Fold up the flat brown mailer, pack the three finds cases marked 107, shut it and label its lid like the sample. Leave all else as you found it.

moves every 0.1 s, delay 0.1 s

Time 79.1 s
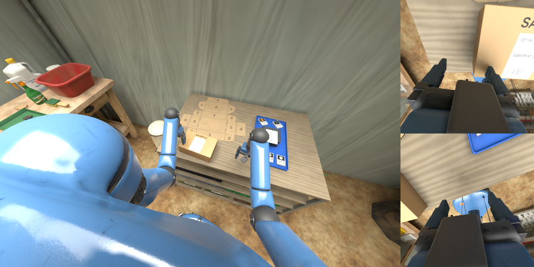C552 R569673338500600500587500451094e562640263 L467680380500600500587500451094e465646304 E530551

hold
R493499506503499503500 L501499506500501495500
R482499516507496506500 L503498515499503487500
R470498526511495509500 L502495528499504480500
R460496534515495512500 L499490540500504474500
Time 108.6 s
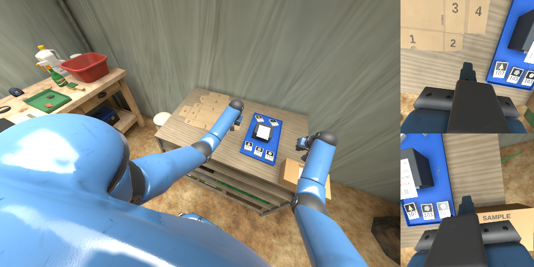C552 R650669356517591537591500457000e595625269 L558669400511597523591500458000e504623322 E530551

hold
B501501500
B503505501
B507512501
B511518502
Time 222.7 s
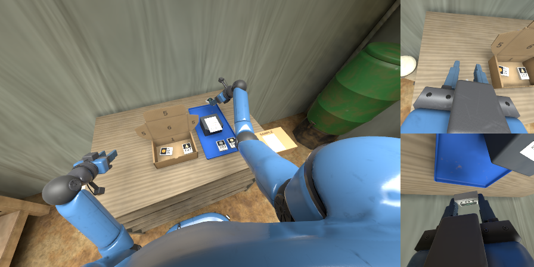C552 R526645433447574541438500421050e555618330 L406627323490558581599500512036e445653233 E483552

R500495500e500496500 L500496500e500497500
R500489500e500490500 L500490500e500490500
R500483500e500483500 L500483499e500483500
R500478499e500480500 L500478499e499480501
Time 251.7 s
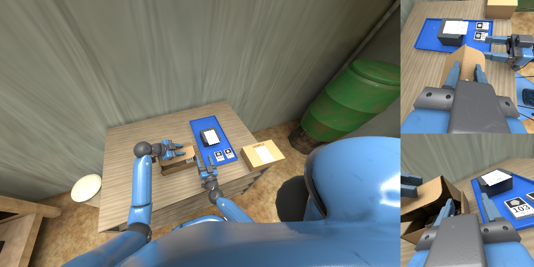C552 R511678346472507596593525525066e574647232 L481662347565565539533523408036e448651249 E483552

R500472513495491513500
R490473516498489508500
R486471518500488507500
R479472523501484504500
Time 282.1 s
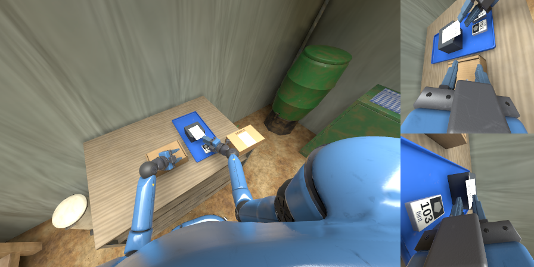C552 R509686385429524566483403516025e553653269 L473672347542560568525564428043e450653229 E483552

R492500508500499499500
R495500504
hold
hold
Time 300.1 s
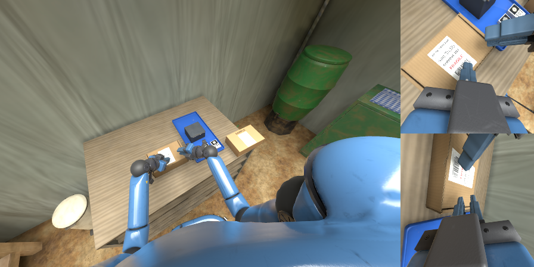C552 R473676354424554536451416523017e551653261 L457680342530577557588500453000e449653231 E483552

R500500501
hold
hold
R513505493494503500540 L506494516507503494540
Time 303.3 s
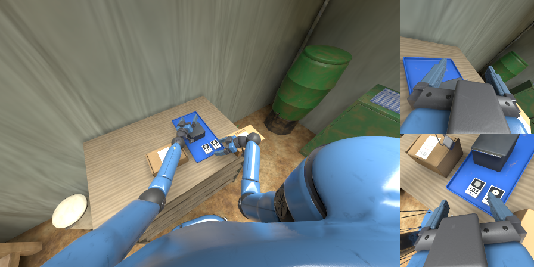C552 R532681364426565519532509594094e557652275 L487660410523509597590459483094e459638276 E483552

hold
hold
R500500500
R503499504499502500500 L501500500
R509497512496504500500 L501501501499500500500
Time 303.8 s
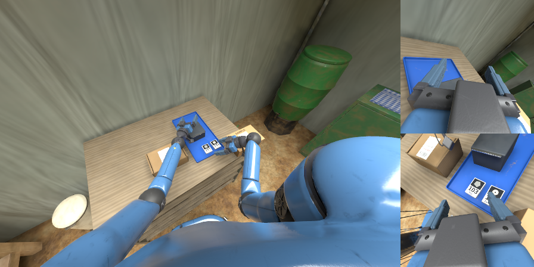C552 R532681364426564519532510594094e557652276 L487660410523509597590459483094e459638276 E483552

R514496519494506501500
R516496522493507501500
R514497520493507501500
R508498512
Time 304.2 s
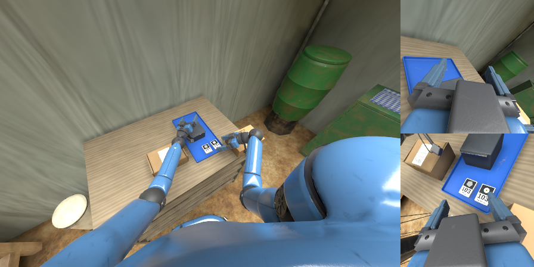C552 R537680371427565520540518590094e560650283 L487660411523510597590459483094e459638277 E483552

hold
R500499499
hold
hold
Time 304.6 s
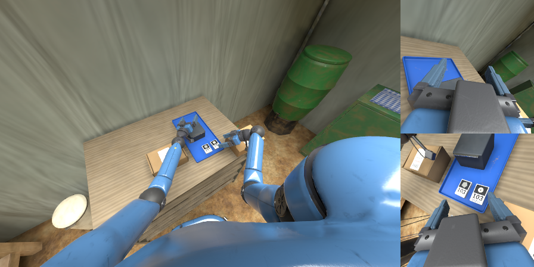C552 R539679374427565520543521588094e561649286 L487660411523510597590459483094e459638277 E483552

hold
hold
hold
hold
R504497504498501500500 L486496502502493500500
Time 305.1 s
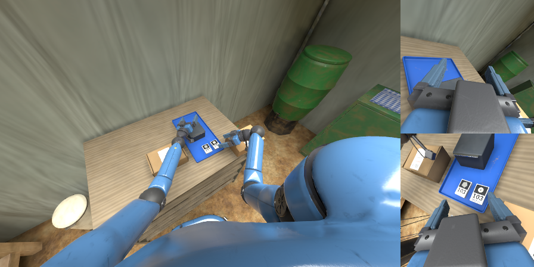C552 R539679374427565520543521588094e561649286 L487660410523510597590459483094e459638277 E483552

R508495509496502501500 L473493503503486500500
R510494511496502501500 L468493504503484501500
R513492516493503501500 L471491505502485500500
R520489526488506502500 L478489507500486497500
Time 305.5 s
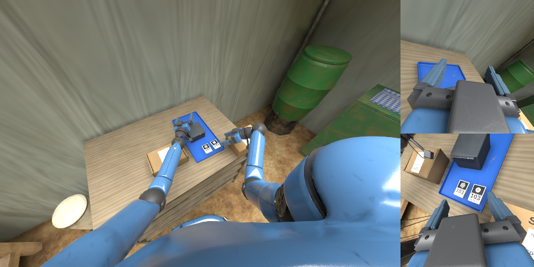C552 R542677377427566519544525586094e562647290 L478658412507507600592460497094e459638276 E483552

R525488533484509503500 L485492508497486496500
R526489535482511502500 L489500506492487495500
R525489535483512501500 L493507504487489494500
R524489534484512498500 L501515500482492494500
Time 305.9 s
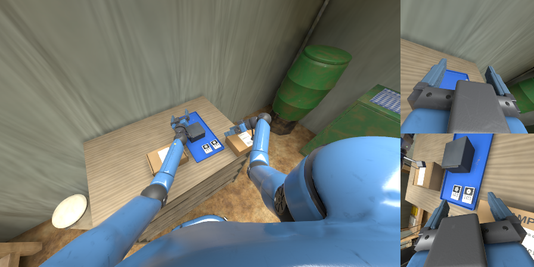C552 R552673391426566513553545572094e570637308 L470655415486512598588455518094e461635280 E483552

R523490532485512495500 L511520497478496494500
R520491526489511493500 L524524492476502493500
R517493520493509493500 L536525488474508492500
R512495513496506494500 L550521483474515491500
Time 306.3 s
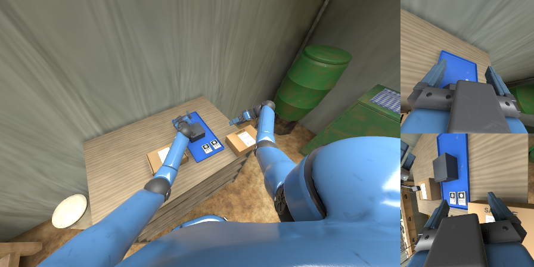C552 R562668405432573510567555550094e576622323 L475664414483543588582456537094e465631284 E483552

L564515477475522489500
R501500501 L570507472478527488500
L570497470482529488500
L560489473487527488500
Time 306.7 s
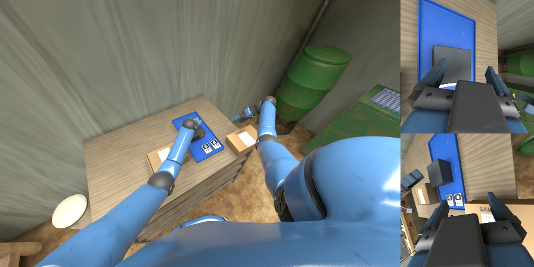C552 R565667408437577511572554544094e577618327 L501671404516573566586456527094e468627288 E483552

L545488478492521490500
L527491486496513494500
L511496494498506497500
hold
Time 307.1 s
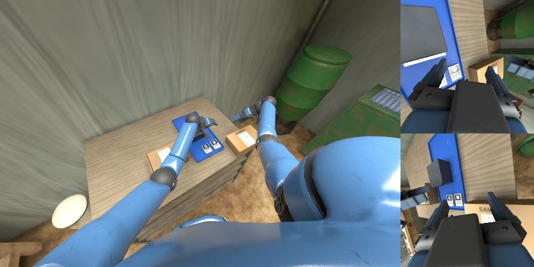C552 R565667408437577511572553544094e576618327 L521667394544577546585447506094e471623291 E483552

hold
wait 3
L499500500
hold
hold
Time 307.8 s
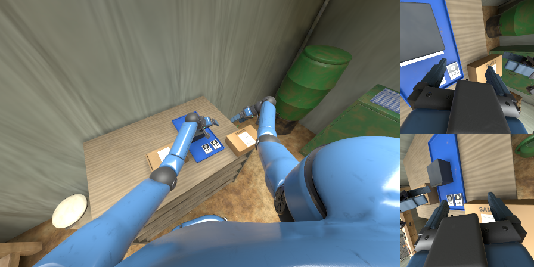C552 R565667408437577511572553544094e577618327 L522666394546577545584446506094e471623291 E483552

hold
B499499501
B497496502
B493490504
R501499499 B489485506
B486480508
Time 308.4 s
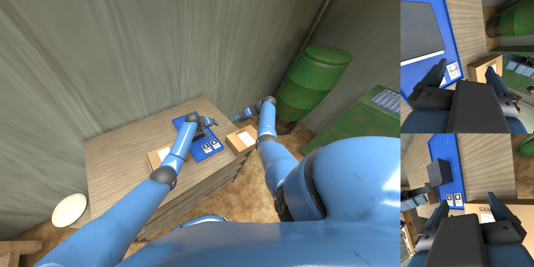C552 R566667408437577511572553544094e578618326 L522667394546577545584446506094e472623291 E483552

B483476509
B481473511
B479470513
B477467514
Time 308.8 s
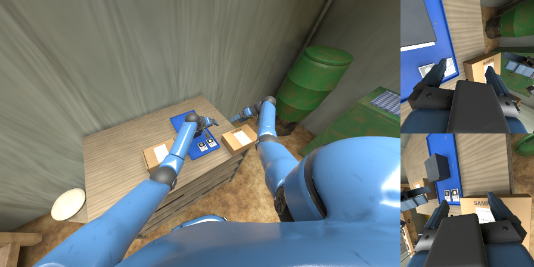C552 R565667408437577511572553544094e578618326 L522666394546577545584446506094e472623291 E483552

B475464514
B474463515
B473462516
B473461516
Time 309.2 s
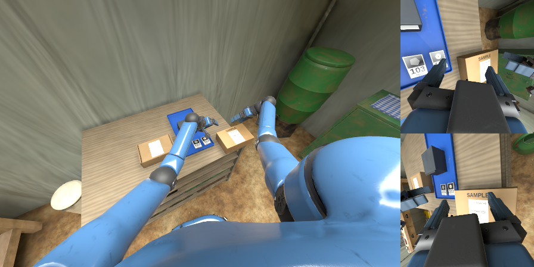C552 R566667408437577511572553544094e577618326 L522666394546577545584446506094e471623291 E483552

B473461515
B474463515
B476465515
B477467514
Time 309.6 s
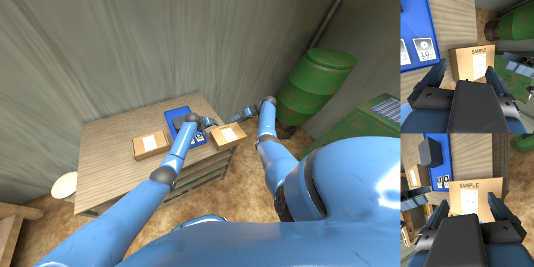C552 R565667408437577511572553544094e576618327 L522666394546577545584447506094e470623292 E483552

B479470512
B481473511
B484477510
B487481508
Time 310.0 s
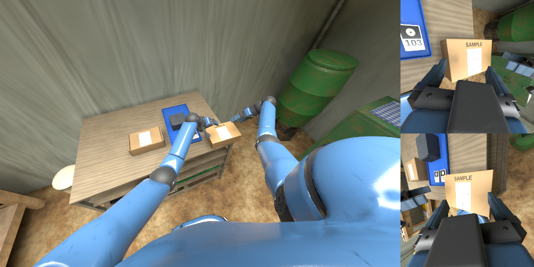C552 R565667408437577511572553544094e576618327 L522666394546577545584447506094e470623292 E483552

B490486506
L498500500 B493491504
hold
hold
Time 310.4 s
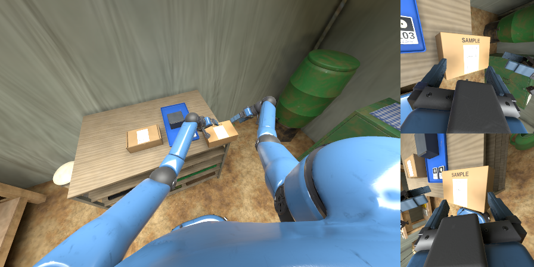C552 R565667408436576511572554544094e576618327 L521666394546577545584447506094e470623291 E483552

hold
hold
hold
hold
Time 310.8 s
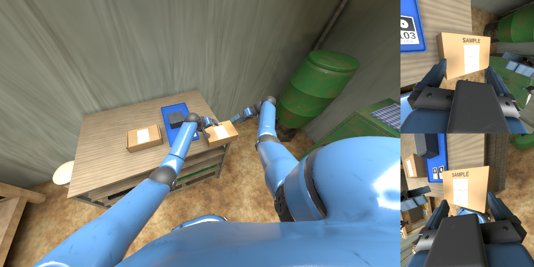C552 R566667408437577511572553544094e577618326 L522666394546577545584446506094e471623291 E483552

hold
hold
hold
hold
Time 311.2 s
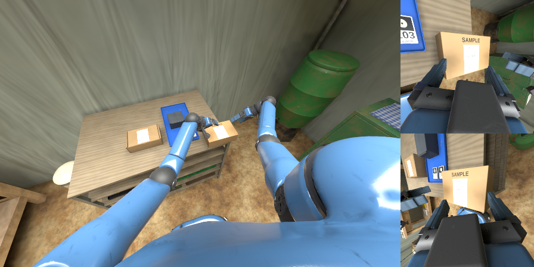C552 R565667408437577511572553544094e576618327 L522666394546577545584447506094e470623291 E483552

R500503500e500503500 L500503500e500503500
R500509500e500510500 L500509500e500510500
R500514500e500516500 L500515499e500516500
R500514500e500515500 L500514500e500515500
